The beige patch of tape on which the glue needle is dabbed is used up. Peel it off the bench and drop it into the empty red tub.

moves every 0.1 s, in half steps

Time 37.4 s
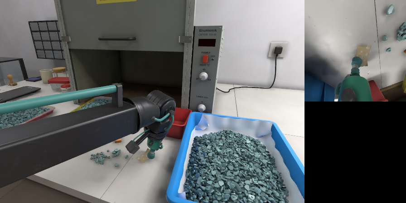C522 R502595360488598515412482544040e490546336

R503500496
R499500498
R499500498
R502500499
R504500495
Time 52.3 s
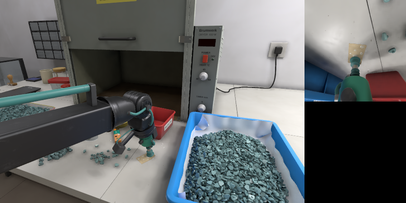C522 R501595364518597513417508555000e475546338

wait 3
R500498500
hold
R499496498
hold
hold
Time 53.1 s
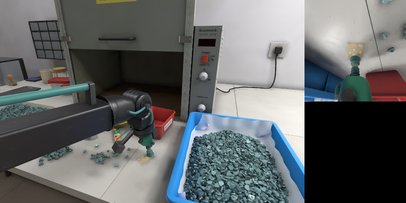C522 R500594363518597513417508555000e475545338

hold
R500498500
R500494500
R500490500
R500484500
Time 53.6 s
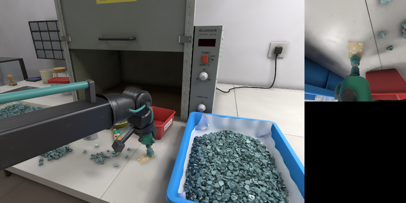C522 R500592363518597513417508555000e475544338

R500474500
R500468500
R500476500
hold
hold
hold
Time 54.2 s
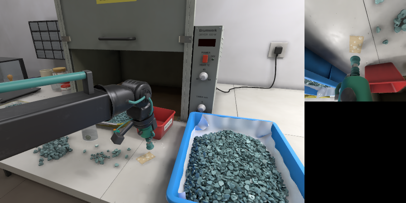C522 R500587363518597513417508555000e475539338

R500508500495500507540
R499518498489500517500
R502526499485500522500
R499528498481500524500
R499524498484500520500
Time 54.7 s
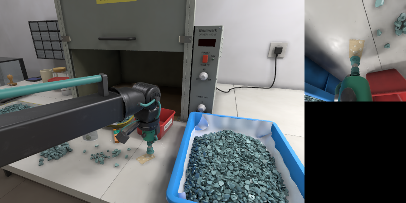C522 R500591363505600505416502555040e482543343

R500518500486500517500
R500514500491500509500
R500510500
R499508498
R500506500500500500460
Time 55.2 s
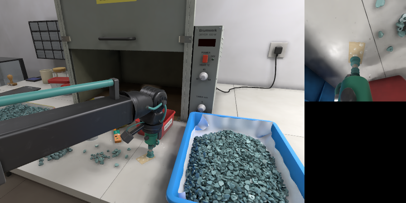C522 R500596363495600496416498555040e486546346

R500504500
hold
hold
hold
hold
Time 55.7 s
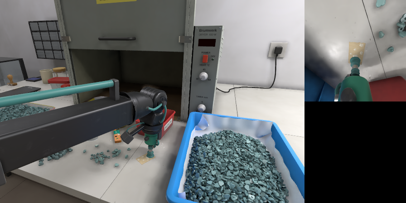C522 R500596363495600496416498555000e486546346

hold
hold
hold
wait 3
R500502500506500494500
R500502500511500487500
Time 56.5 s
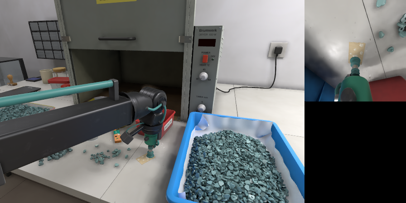C522 R500596363497600498416499555000e485546345

R500500500514500483500
R500500500514500483500
R500500500512500484500
R500500500514500483500
R500500500514500483500
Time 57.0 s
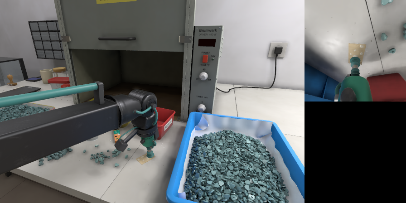C522 R500596363510599508416504555000e478546340

R500500500513500486500
R497500499507500492500
hold
hold
R503500501
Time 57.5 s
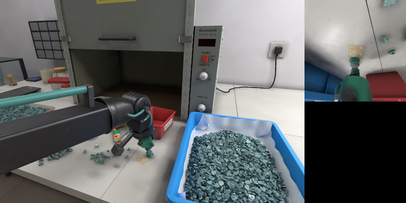C522 R500595363519597515417508555000e474546337

hold
R500500500
hold
hold
hold
R500498500
hold
hold
R499496498
hold
hold
hold
hold
R499496498
R499494498
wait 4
R499494498
hold
hold
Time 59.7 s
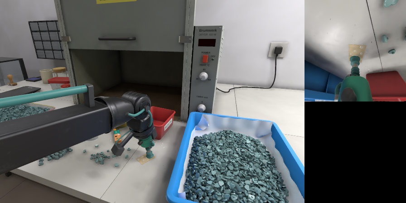C522 R500595363519597515417508555000e474546337

R500494500
hold
hold
R499494498
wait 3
R499492498
hold
R500494500
hold
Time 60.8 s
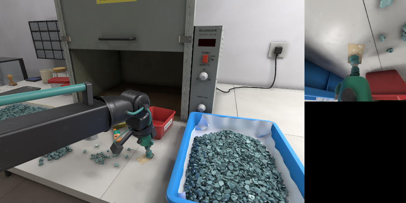C522 R500594363519597514417508556000e474545337

hold
hold
R501502497500498500540
R503504496
hold
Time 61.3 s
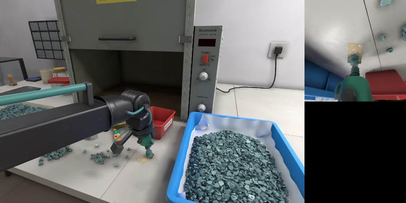C522 R500594363519597515417508555000e474545337

R503504494
R507504492
R508504489
R509504488
R507504492
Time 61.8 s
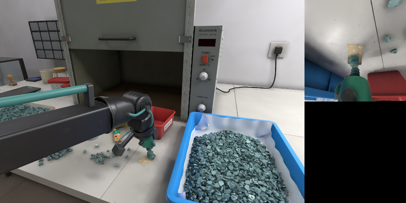C522 R501594361519597514417508555040e475546336

R505502493
R507502492
R507502492
R509502491
R507502492
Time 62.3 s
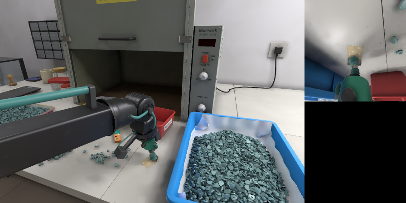C522 R503594359519597515417508555040e477546334

R507500492
R505500493
R507500492
R509502491
R510502490
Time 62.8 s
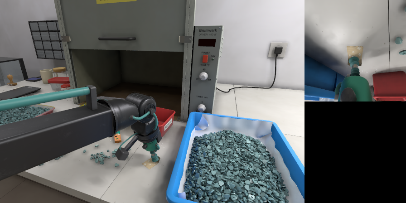C522 R504594357519597514417508555040e478546332

R506500494
R504500495
hold
hold
hold
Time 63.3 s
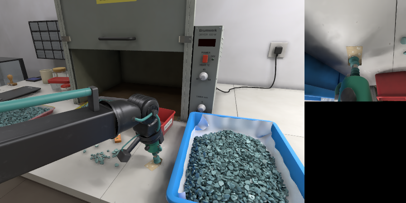C522 R505594356519597515417508555040e479546331

hold
R500504500
hold
R498504501
R499504503
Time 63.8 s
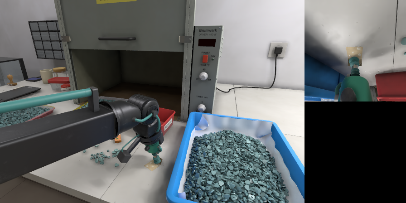C522 R505595356519597515417508555040e479546331

R497504504
R496502505
R496502505
R494502506
R495502507
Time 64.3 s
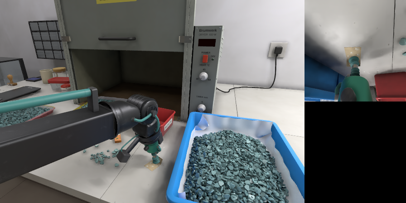C522 R505595356519597515417508555040e478546331

R497502506
R496502505
R496502505
R496500505
R494500506
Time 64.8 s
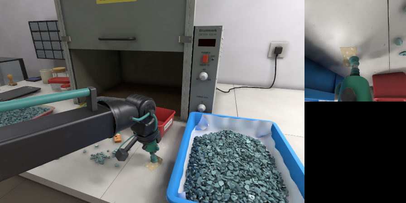C522 R503595358519597515417508555040e477546333

R494500506
R496502505
R497502506
R495500507
R494500506
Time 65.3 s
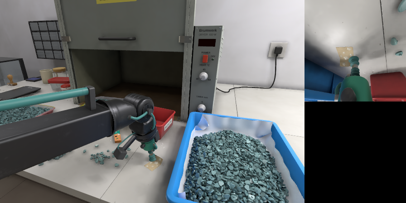C522 R502595359519597515417508555040e476546334

R494500506
R494500506
R495500507
R493500508
R494500506
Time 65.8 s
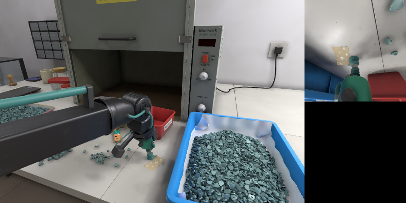C522 R500595361519597515417508555040e475546335

R494500506
R496500505
R496500505
hold
hold
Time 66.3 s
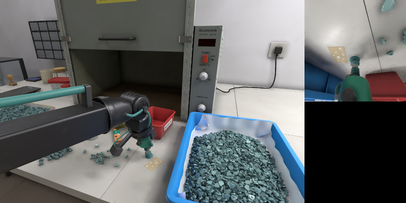C522 R499595362519597515417508555040e474546336

hold
R502490499498500508500
R505482497493500516500
R515482489486500519500
R522490481482500521500
